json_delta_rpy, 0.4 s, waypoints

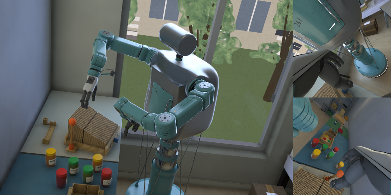R 524 -78 1080, 0 0 -100, 76 65 0, 70, tips 15 4 124, 21 89 125, 4 89 125. L 320 29 923, 6 -6 -100, 93 36 4, 59, tips 15 -10 125, 21 -84 126, 4 -84 125. Base. Camera 1153 1294 1941, -51 -72 -46, -85 51 14

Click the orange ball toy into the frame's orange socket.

{"done": true}
